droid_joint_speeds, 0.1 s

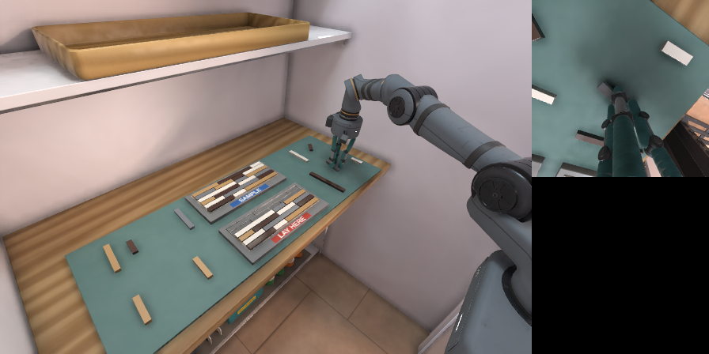R joints 41 -13 75 32 -24 84 -33, 645 -351 32, 3 -1 -100, -34 -94 0, 24. Torso joints 750. Camera 256 472 612, 54 -58 -61, -71 -70 4

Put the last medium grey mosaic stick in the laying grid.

[0.13, -0.28, -0.40, 0.42, 0.02, -0.04, -0.10, 0.85, 0.000]
